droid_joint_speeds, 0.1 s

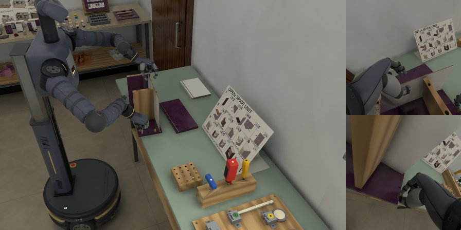R joints 72 51 -108 120 22 -64 91, 469 -183 908, 0 0 -100, 100 2 0, 0, tips 15 36 125, 16 57 125, 6 44 73, -10 40 65, -21 39 58. L joints 67 32 -68 120 33 -84 96, 537 19 1124, 18 -40 -90, -98 -18 -12, 34, tips 15 -22 124, 24 -71 125, 6 -71 125, -10 -40 66, -22 -40 59. Torso joints 799. Base. Camera 476 -1526 2086, 10 77 -63, 99 -12 1

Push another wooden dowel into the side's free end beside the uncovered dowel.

[-0.05, -0.02, -0.01, -0.05, -0.05, 0.03, 0.02, 0.99, 0.000, 0.000, 0.000, 0.000, 0.000, 0.000, 0.000, 0.000, 0.000, 0.000, 0.000, 0.000, 0.000, 0.000, 0.000, 0.00, 0.00, 0.00, 0.00, 0.00, 0.00, 0.00, 0.65, 0.000, 0.000, 0.000, 0.000, 0.000, 0.000, 0.000, 0.000, 0.000, 0.000, 0.000, 0.000, 0.000, 0.000, 0.000, 0.000, 0.000, 0.000, 0.00]
